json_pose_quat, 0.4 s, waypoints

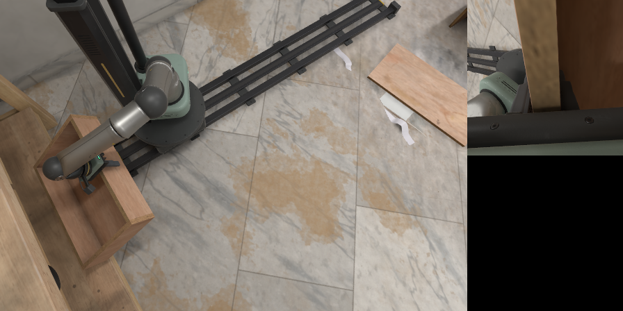R -150 -398 528, 46 24 -85, -75 -40 -52, 23. Base. Camera 249 -754 1586, 6 32 -95, 99 -10 3
{"arm": {"position": [-0.150, -0.398, 0.528], "rotation": [0.230, -0.826, 0.496, -0.140], "gripper": 0.023}, "base": [0.000, 0.000, 0.000]}

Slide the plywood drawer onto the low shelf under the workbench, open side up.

{"arm": {"position": [-0.152, -0.399, 0.533], "rotation": [0.197, -0.834, 0.502, -0.119], "gripper": 0.000}, "base": [-0.038, -0.021, -0.001]}
